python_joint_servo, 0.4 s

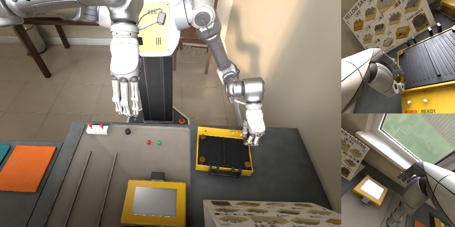R joints 106 40 -67 98 -104 94 -100, 561 38 443, 0 0 -100, 100 0 0, 104, tips 9 -10 133, 25 112 135, 7 113 135, -11 113 131. L joints -7 28 10 131 20 -89 20, 454 457 79, 0 0 -100, -97 -23 0, 16, tips 16 -34 134, 26 -66 136, 7 -66 135, -11 -46 60. Torso joints 723. Base. Camera 949 150 836, -64 -3 -77, -4 100 0
right.servo_j([1.857, 0.690, -1.162, 1.704, -1.813, 1.635, -1.749])
right.gripper.move(0.104)
right.move_thumb(0.009, -0.010, 0.133)
right.move_index(0.025, 0.112, 0.135)
right.move_middle(0.007, 0.113, 0.135)
right.move_ring(-0.011, 0.113, 0.131)
left.servo_j([-0.127, 0.481, 0.169, 2.286, 0.348, -1.547, 0.357])
left.gripper.move(0.016)
left.move_thumb(0.016, -0.034, 0.134)
left.move_index(0.026, -0.066, 0.136)
left.move_middle(0.007, -0.066, 0.135)
left.move_ring(-0.011, -0.046, 0.060)
torso.move(0.723)
base.move(0.000, 0.000, 0.000)

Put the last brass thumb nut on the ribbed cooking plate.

left.servo_j([-0.133, 0.476, 0.165, 2.276, 0.343, -1.531, 0.352])
left.gripper.move(0.001)
left.move_thumb(0.017, -0.046, 0.131)
left.move_index(0.025, -0.058, 0.134)
left.move_middle(0.006, -0.062, 0.134)
left.move_ring(-0.012, -0.046, 0.061)
